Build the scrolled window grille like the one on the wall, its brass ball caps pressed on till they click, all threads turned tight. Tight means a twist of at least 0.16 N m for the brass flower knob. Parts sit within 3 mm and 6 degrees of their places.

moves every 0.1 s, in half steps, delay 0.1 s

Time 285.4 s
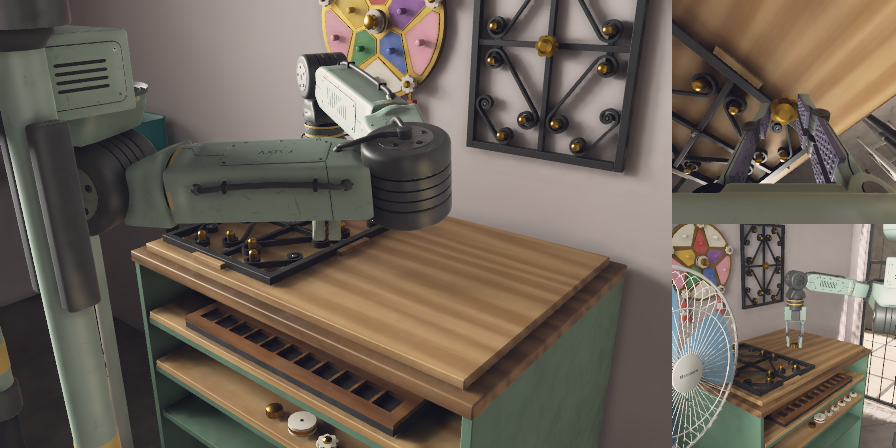C521 R493600506500600500505500400033e517554418

R471492570502422501500e506494579
R473498567502422501500e505506577
R473498565500424500500e502508575
R473500565500424500500e498506574
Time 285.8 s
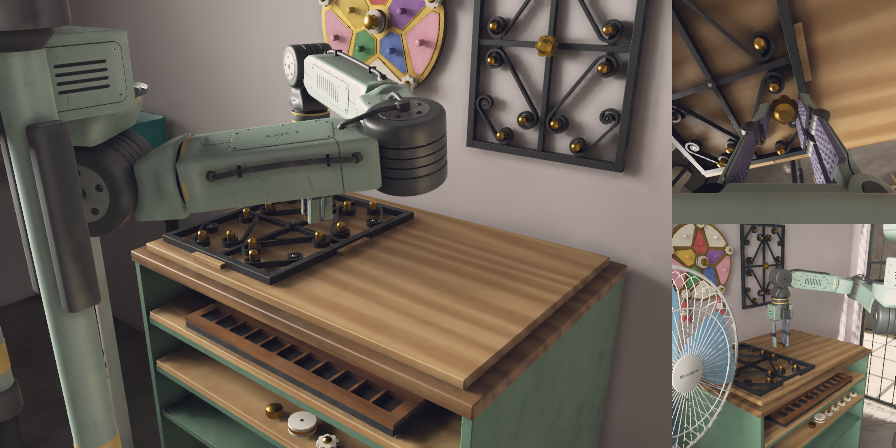C521 R487599520500600500558500418033e518550434

R472500569502422501500e495506577
R471500570502426501500e491506576
R471502572503428499500e486504578
R471506570501434498500
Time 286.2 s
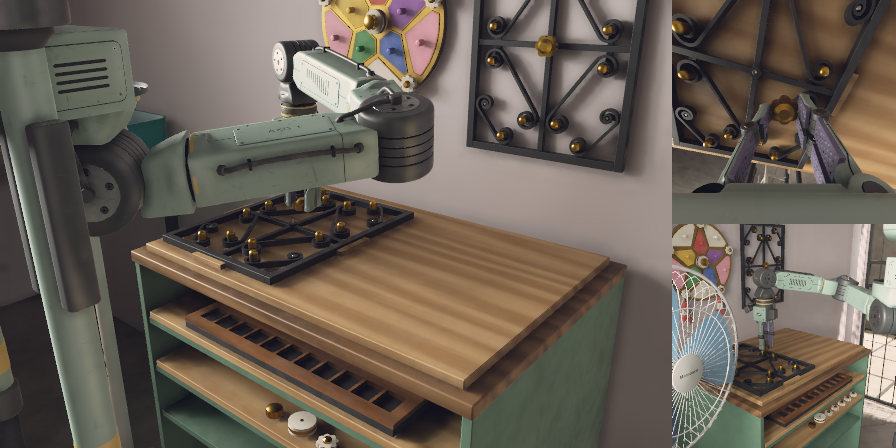C521 R482599533499600500589500455033e517551451

R475518561500444500500
R480528548502458501500
R489534528502476501500
R496530509
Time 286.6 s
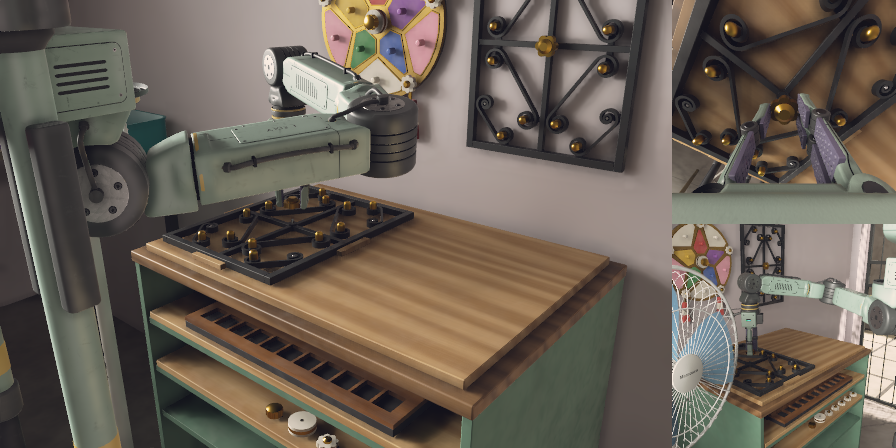C521 R476603546500600500600500496033e514554464

R500522500
R500512500
R500504500
R500502500
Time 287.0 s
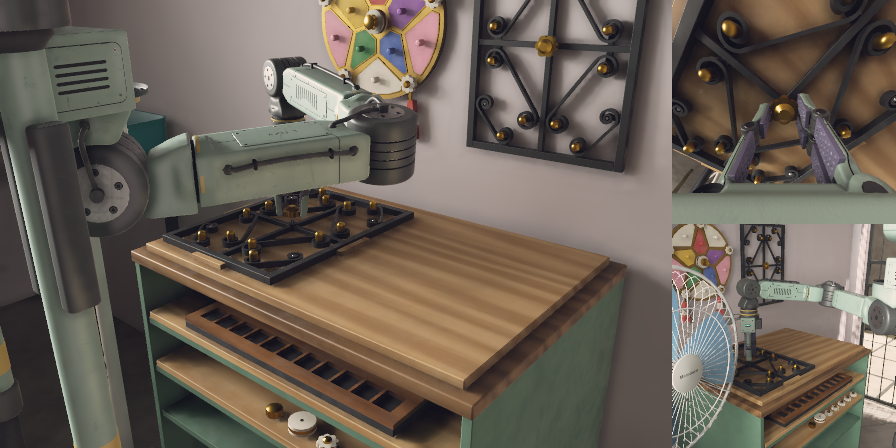C521 R476607547499600500600501498033e513557465

hold
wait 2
R501504498
R501508498e501496496
R501510498
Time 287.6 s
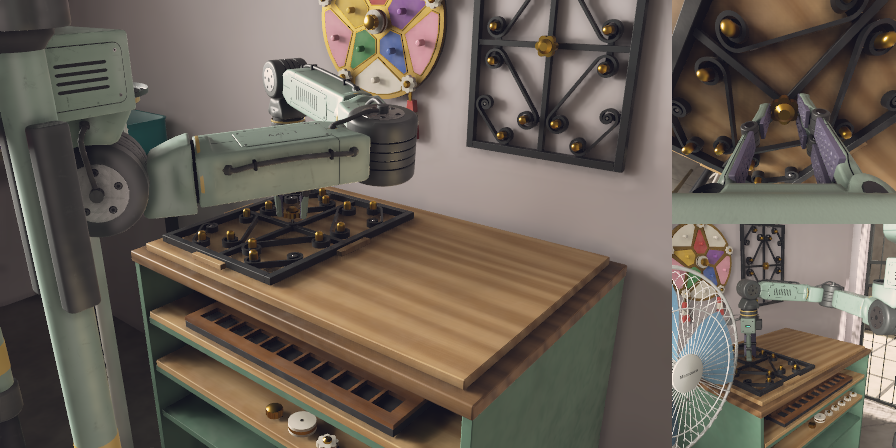C521 R476608547500600500600500498033e513558465

R500508500
R498508499
R500506500
R500504500500498500500
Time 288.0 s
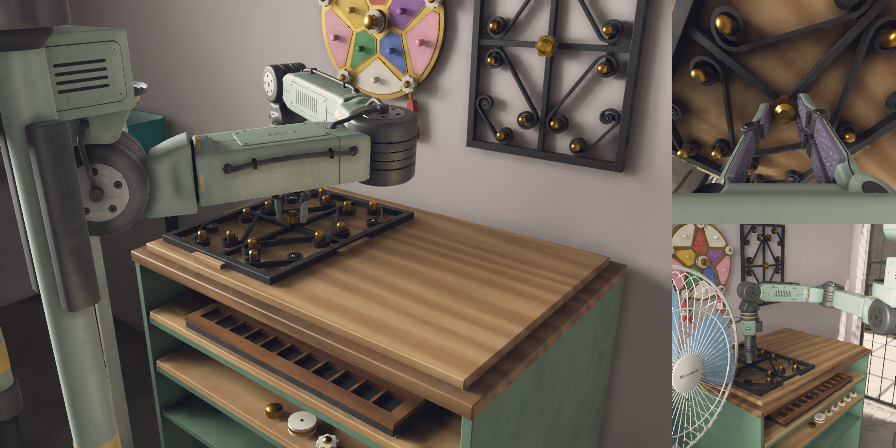C521 R476610547500600500600500498033e514558465

hold
hold
R502502501500524500500
R502502501500552500500
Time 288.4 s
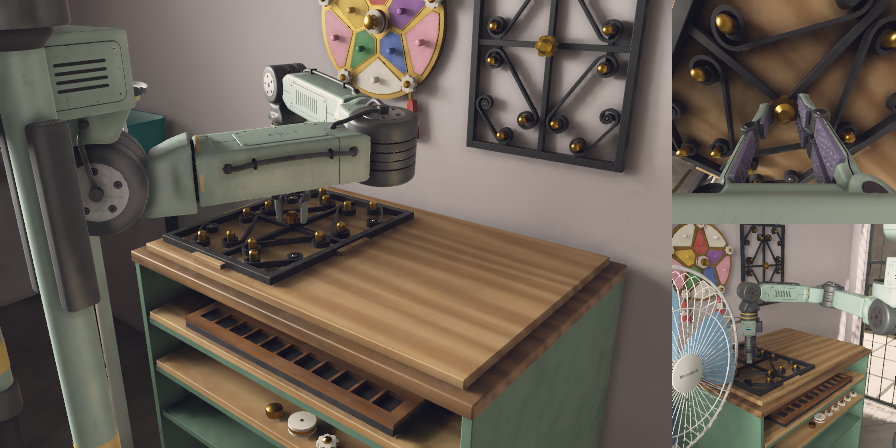C521 R476610547500600500600500498033e514558465

R502502501500586500500e501498498
R502502501500608500500
R502502501500618500500e501494498
R502502501500620500500
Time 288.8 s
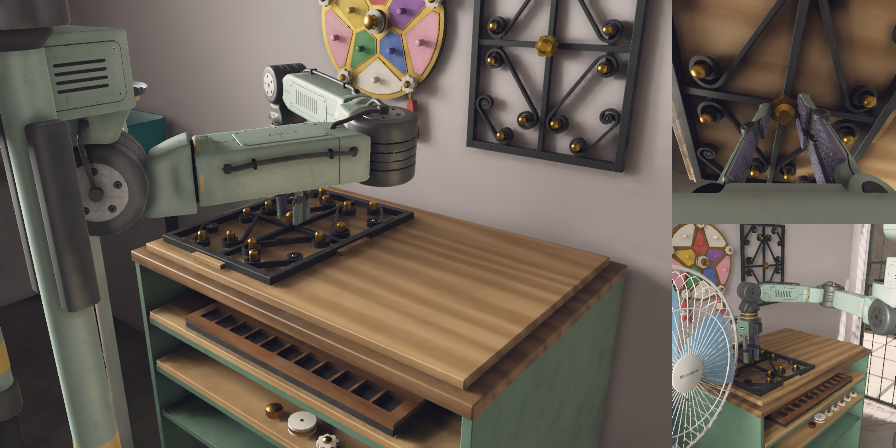C521 R476610547500600500578500438033e514558465

R502502501500622500500e501494498
R504502500500622500500
R504502500500624500500e501494498
R503502499500622500500
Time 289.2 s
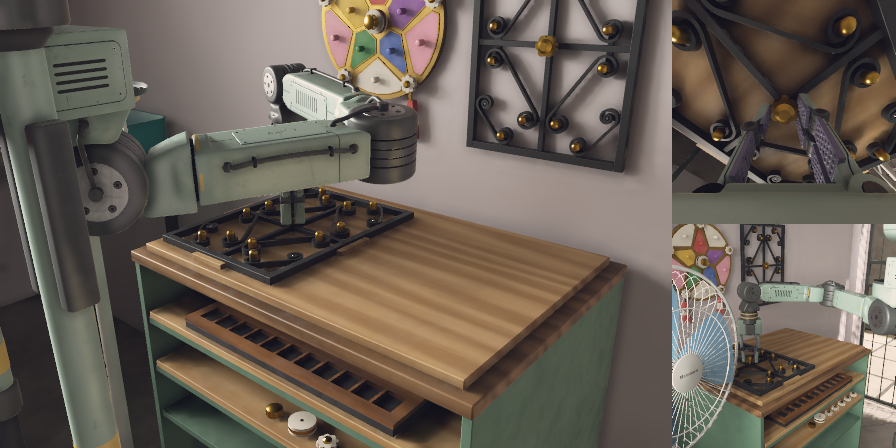C521 R476610547500600500503500400033e514557465

R503502497500622500500e501492498
R503502497498622499500
R503502497498624499500e500492500
R503502497498622499500
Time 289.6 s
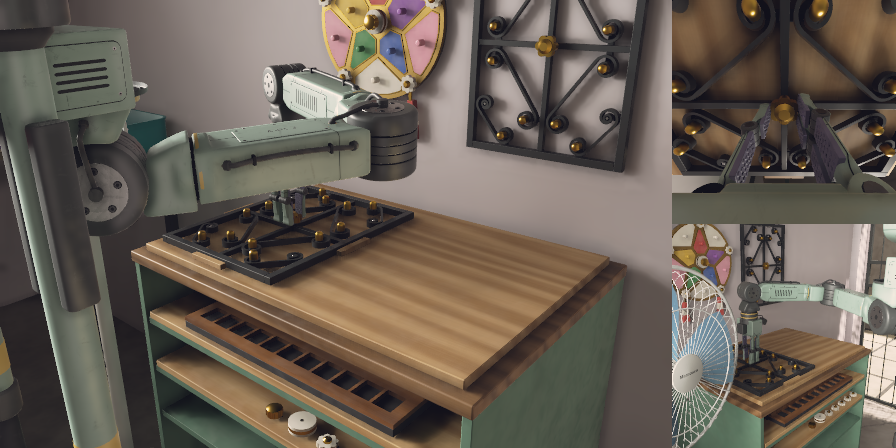C521 R476610547500600501426500433033e514556464

R501502496498624499500e501492498
R501502496498624499500
R501502496498624499500e501492498
R501502496499622502500
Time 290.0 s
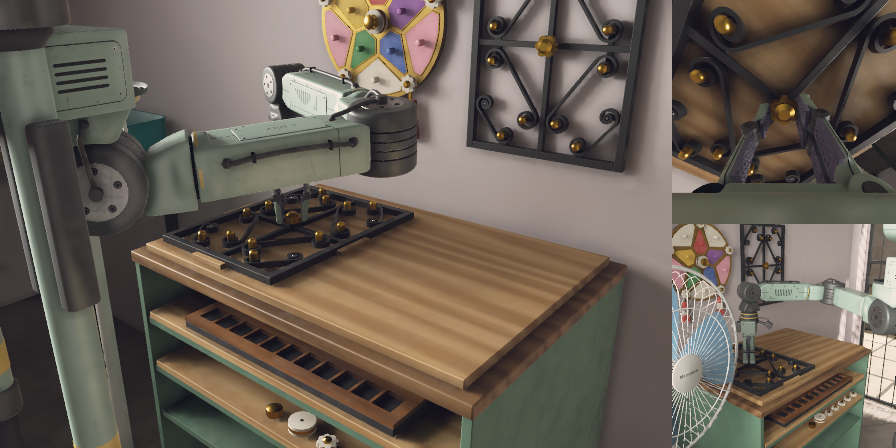C521 R476610547500600500400500503033e514554464

R500502496499624502500e501490498
R499502497499624502500
R499502497499622502500e500490500
R499502497499620502500
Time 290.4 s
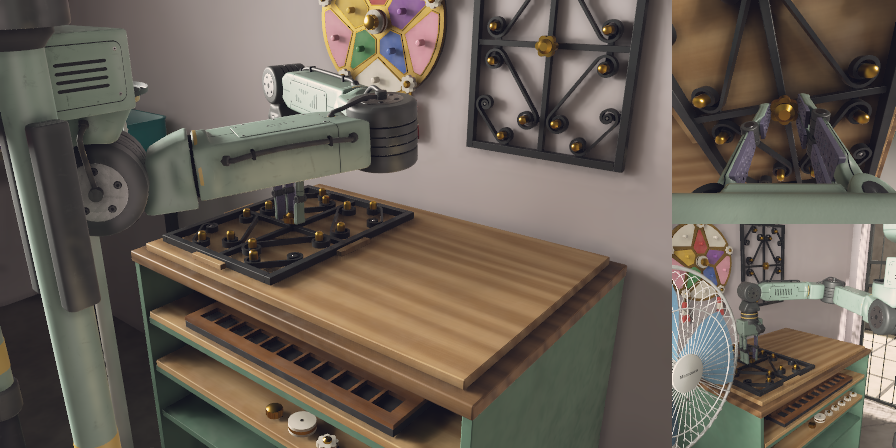C521 R476610547500600500447500585033e514553464

R499502497500624500500e500490500
R498502499500620500500
R498502499499598502500e500490500
R498502499499570502500
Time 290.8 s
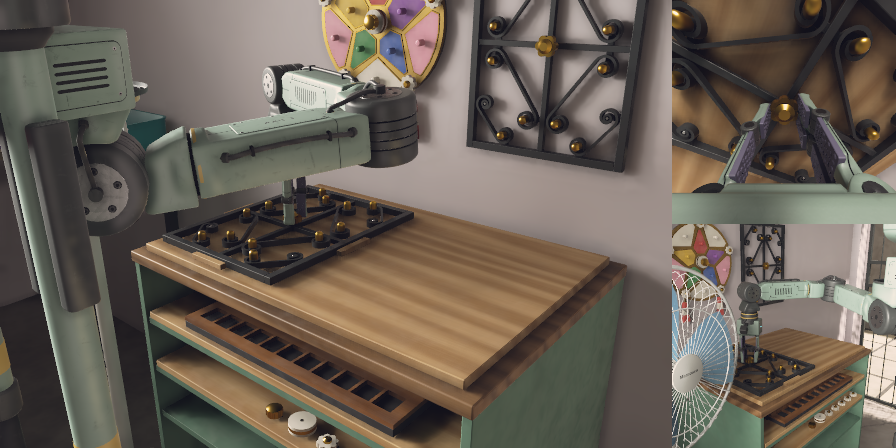C521 R476610546500600500529500596033e513551464

R498502499500538500500
hold
R498502499500502500500
hold
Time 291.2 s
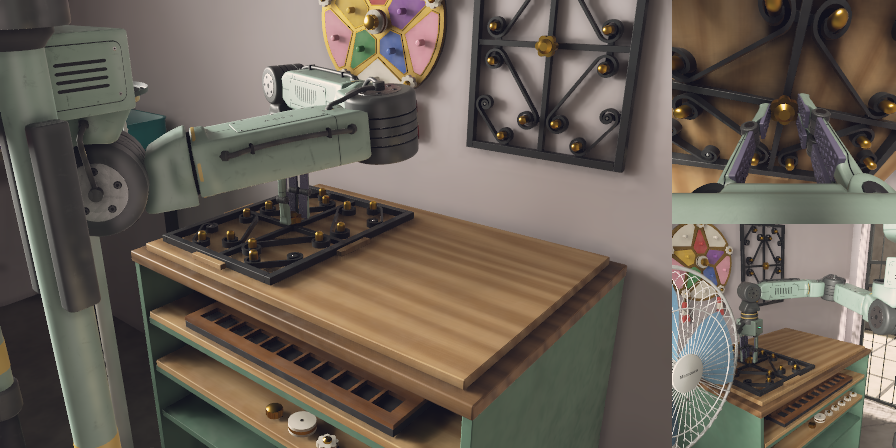C521 R476610546500600500551500586033e513550464

hold
R500500500500500500500
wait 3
R500500500500500500510
hold
hold
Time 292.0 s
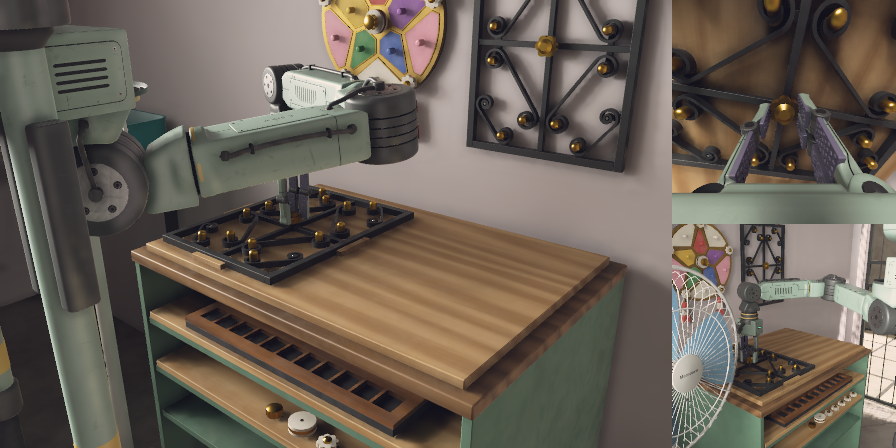C521 R476610546500600500552500586033e513550464

hold
R500500500500498500500
R500498500500478500500
R498502499500454500500
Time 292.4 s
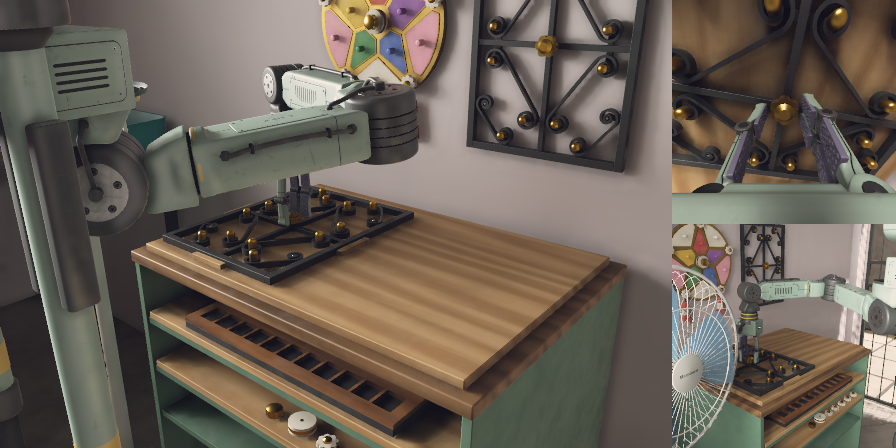C521 R476610546500600500551500586043e513550464

R498504499500424500500e499504504
R500502500500396500500
R502498501500382500500
R500500500500378500500e501508503
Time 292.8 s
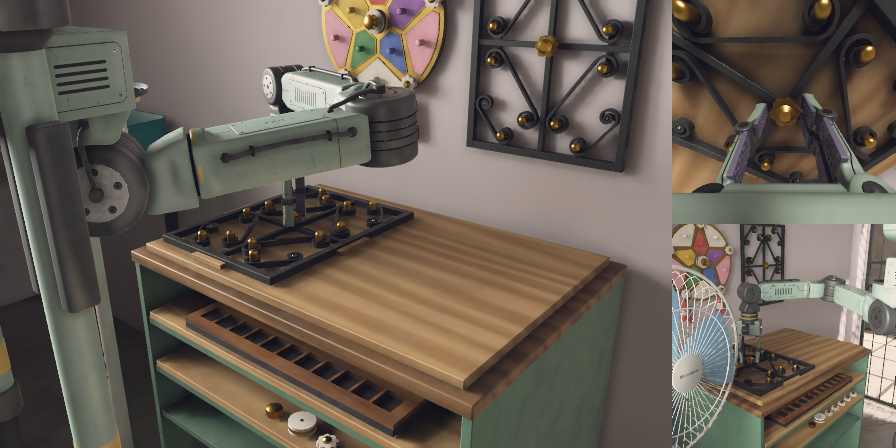C521 R476610546500600500503500600043e513551464

R500500500500380500500
R500500500500380500500e499502504
R500500500500378500500
R500500500501378498500
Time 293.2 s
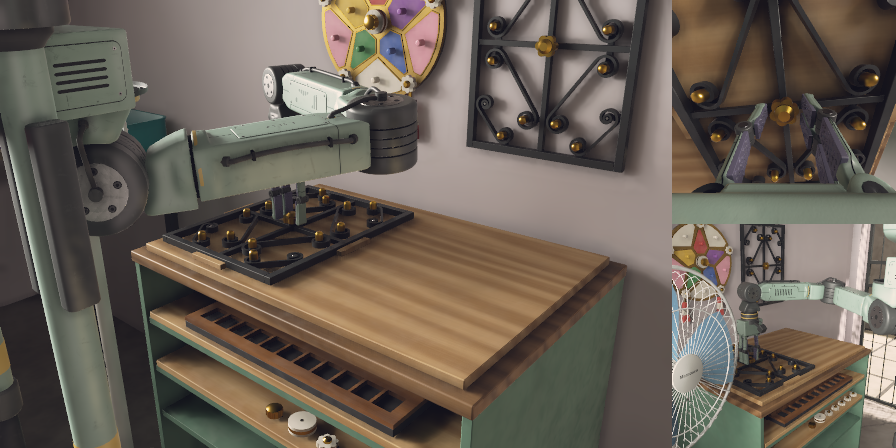C521 R476610546500600500425500566043e514553464

R500500500500380500500e501506503
R500500500500380500500
R500500500500376500500e499502502
R500500500500376500500
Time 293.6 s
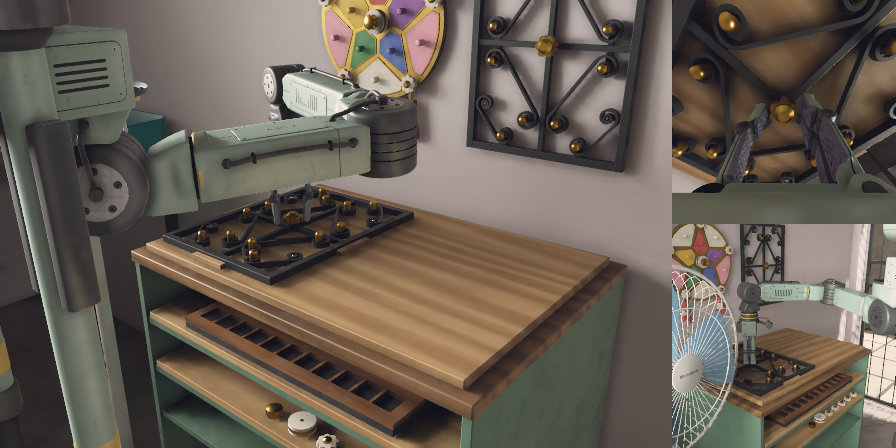C521 R476610546500600500401500486043e514555464

R502500501500378500500e502502501
R499500502500378500500
R500500500501378498500e500502500
R500500500500380500500
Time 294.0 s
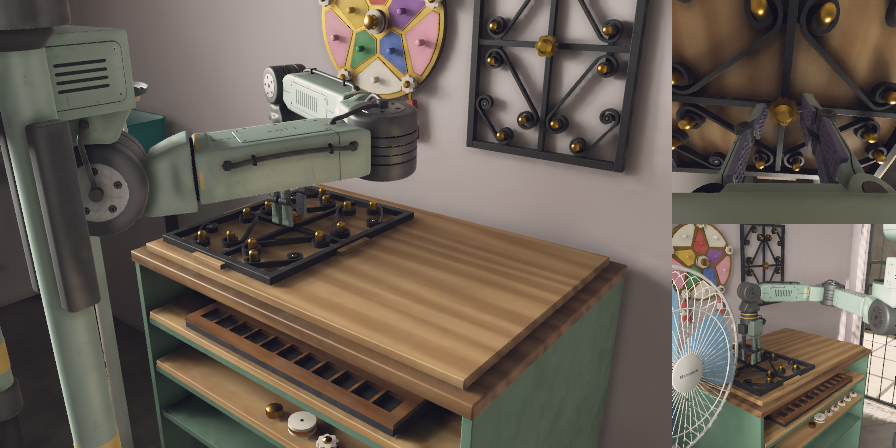C521 R476610547500600500449500414043e514556465

R500500500500378500500e503502499
R500500500500378500500
R500500500500378500500e500500500
R500500500500378500500
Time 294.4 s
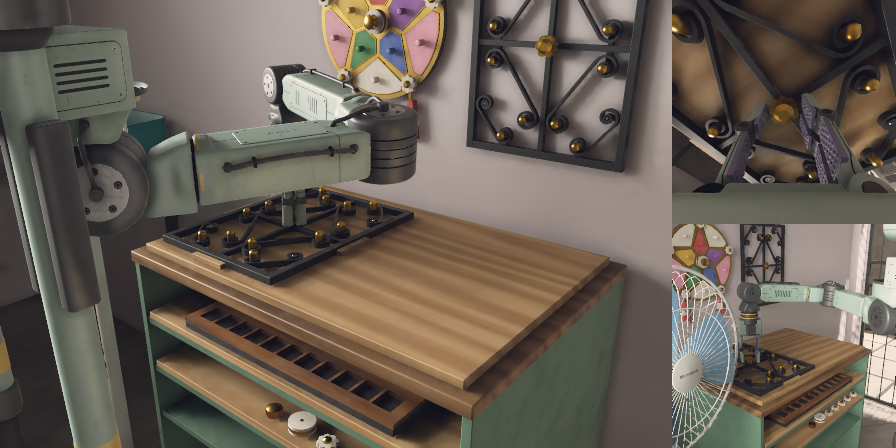C521 R476610547500600500532500405043e514557465

R500500500500378500500e502504501
R500500500500382500500
R500500500500400500500e500502500
R500500500500426500500
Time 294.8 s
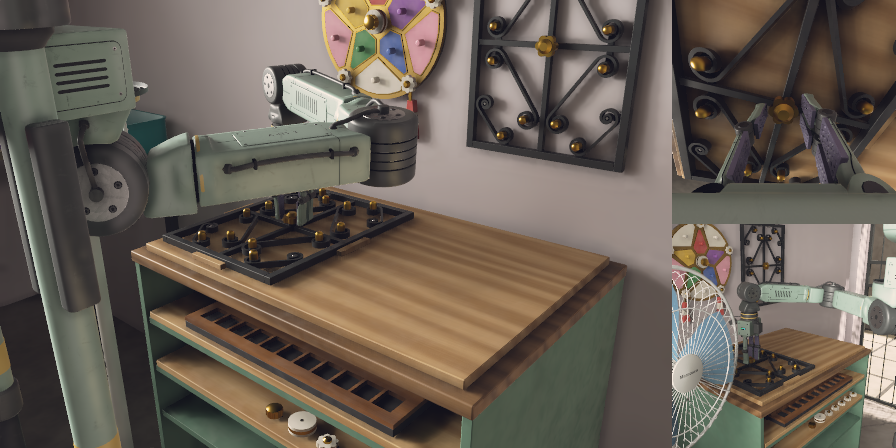C521 R476610546500600500593500464043e514558465

R500500500500458500500
hold
hold
R500500500500500500484
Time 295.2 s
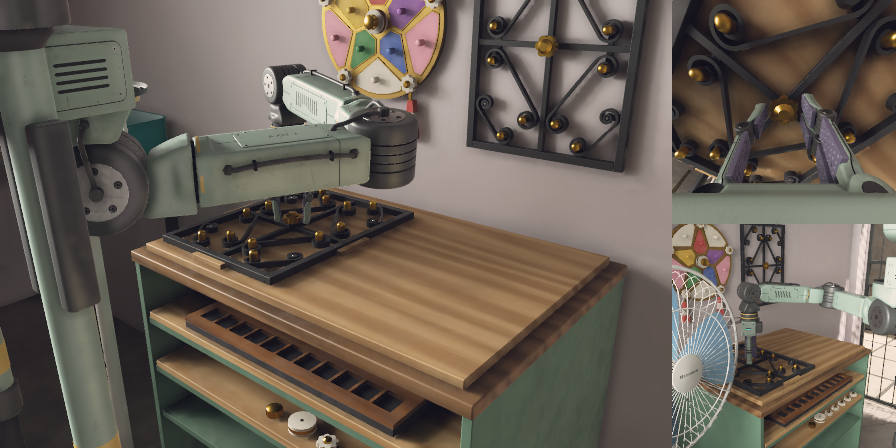C521 R476610547500600500600500499043e514558465

hold
hold
hold
hold
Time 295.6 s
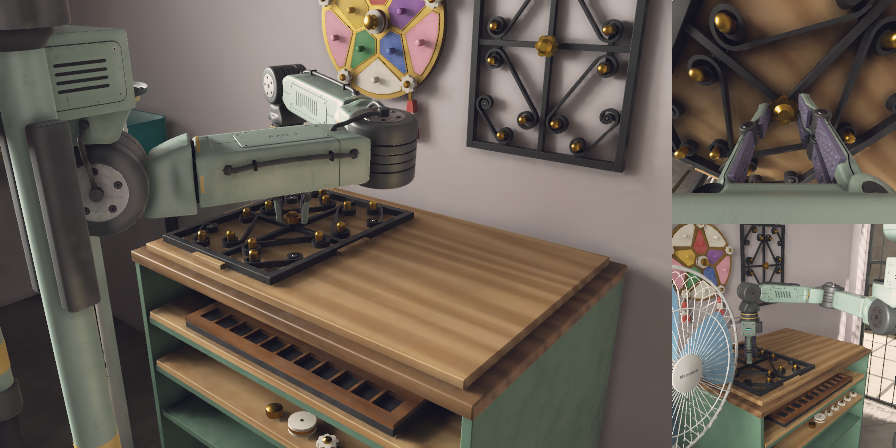C521 R476610547500600500600500499034e514559465

hold
R502500501500500500491
hold
R502500501500502500500
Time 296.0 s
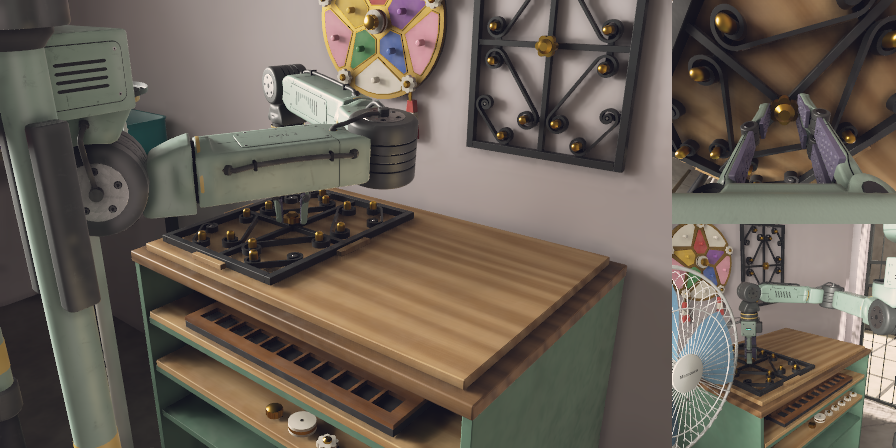C521 R476610547500600500600500499033e514559465

R500500500500520500500
R502500501500546500500e501494498
R502500501500576500500
R502500501500602500500e501494498
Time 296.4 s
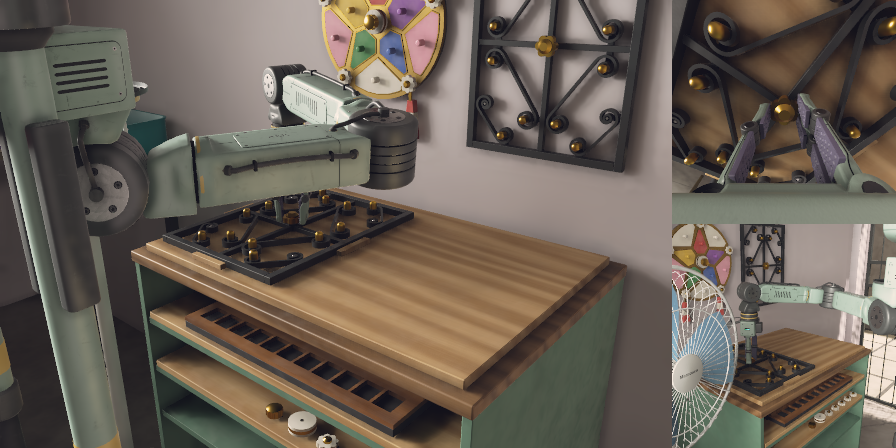C521 R476610547500600500599500484033e514558465

R502500501500618500500
R502500501500622500500e501494498
R503500499500622500500
R503500499500620500500e501494498
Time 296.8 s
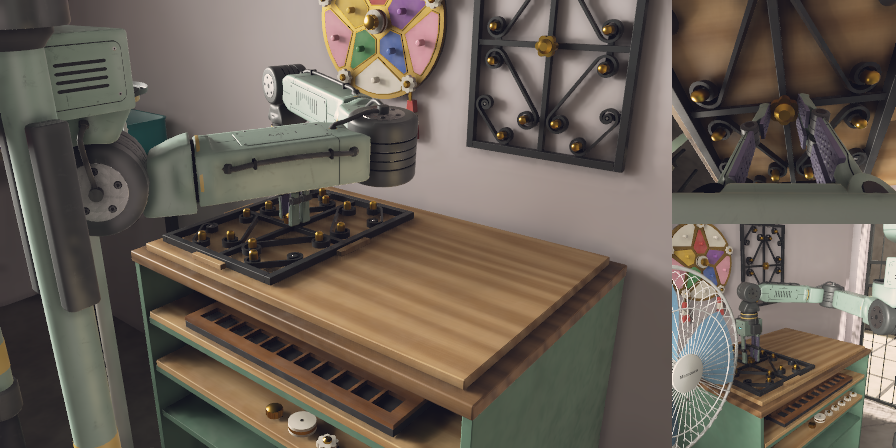C521 R476610547500600500558500418033e514557465

R503500499500624500500
R501500498500622500500e501492498
R501500498500620500500
R501500498500620500500e500492500
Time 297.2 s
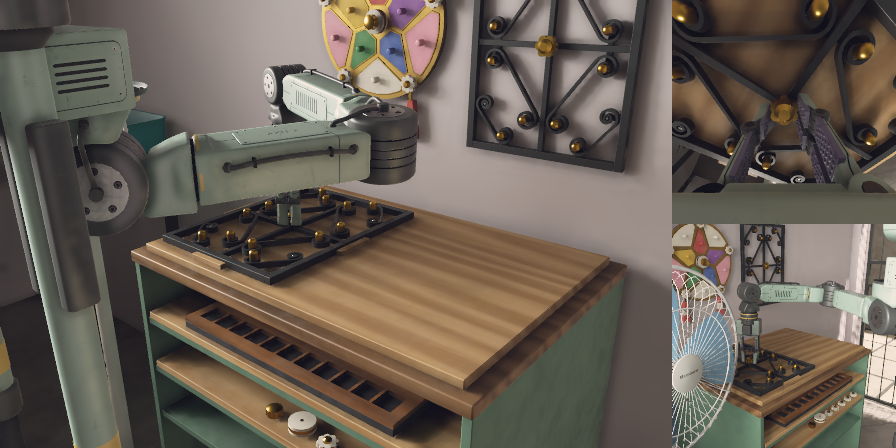C521 R476610547500600500474500403033e514557465

R501500498500622500500
R501500498500624500500e500492500
R501500498498620499500
R501500498498622499500e500492500
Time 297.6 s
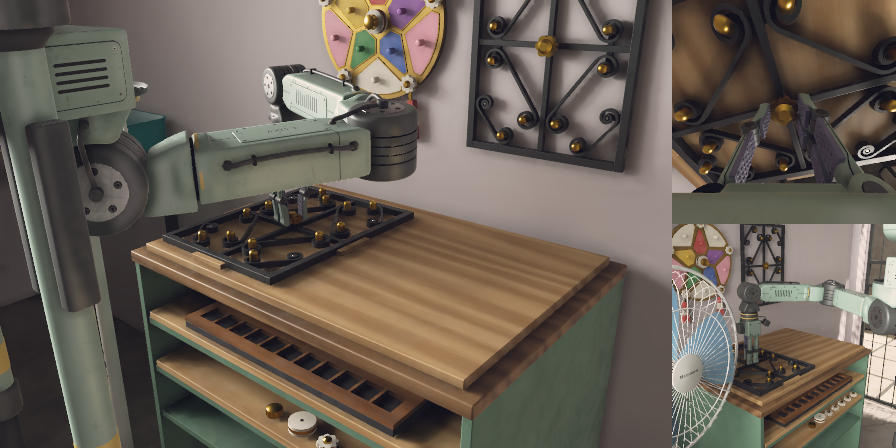C521 R476610547500600500410500457033e514555464

R499500497500620500500
R499500497500622500500e501492498
R499500497500622500500
R499500497500620500500e500490500
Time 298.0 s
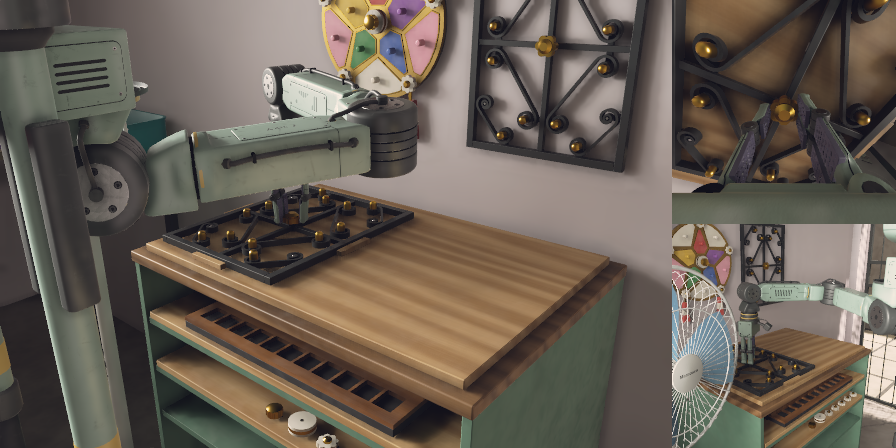C521 R476610547500600500405500532033e514554464

R498500499499620502500
R498500499499618502500e500490500
R498500499500622500500
R500500500500620500500e501488498
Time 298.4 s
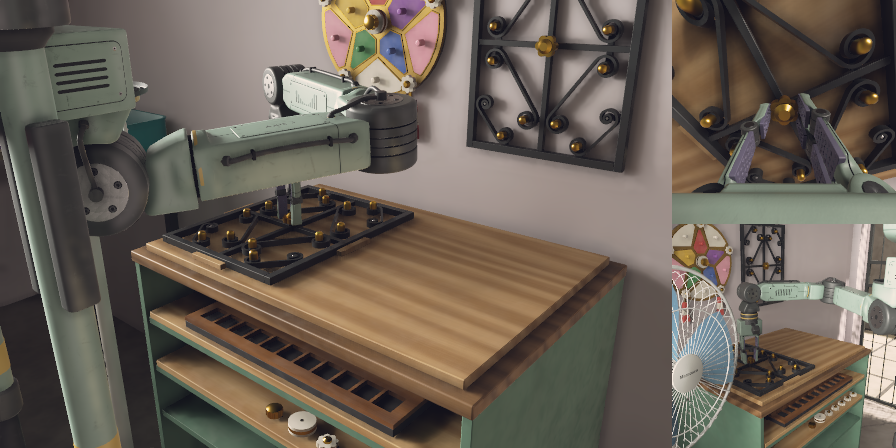C521 R476610547500600500463500593033e513553464

R500500500500604500500
R500500500500576500500
R500500500500544500500
R500500500500518500500
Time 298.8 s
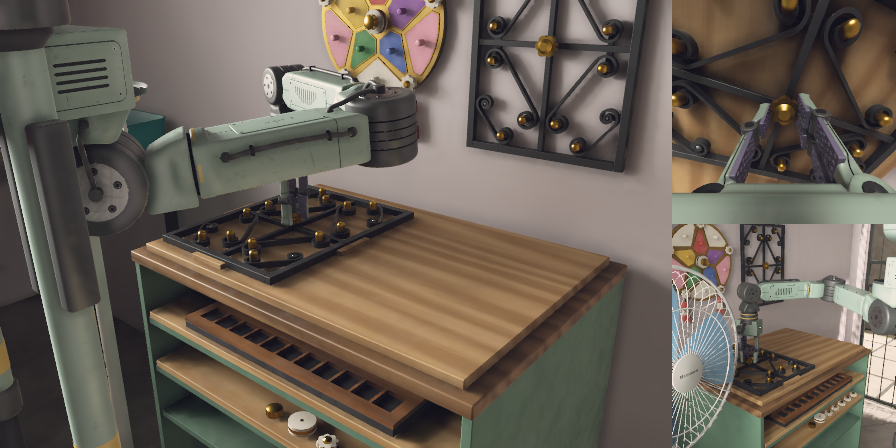C521 R476611546500600500544500590033e513551464

hold
hold
R500500500500500500510
hold
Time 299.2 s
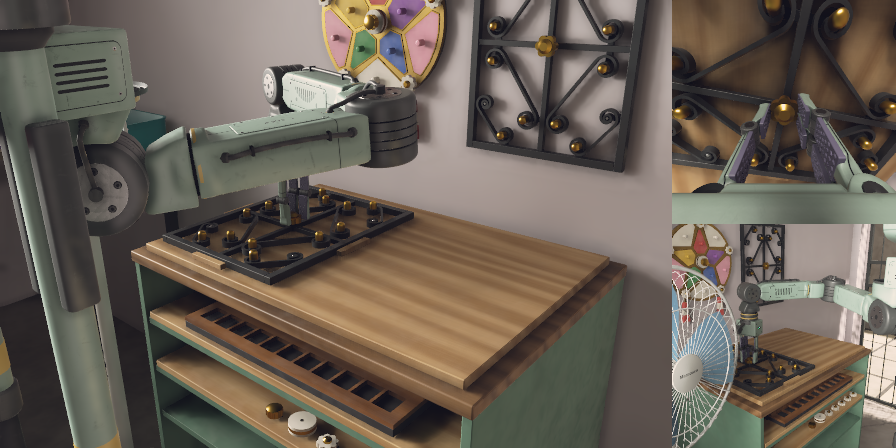C521 R476611546500600500551500586033e513551464

hold
hold
R500500500500490500500
R500500500500468500500e500496500
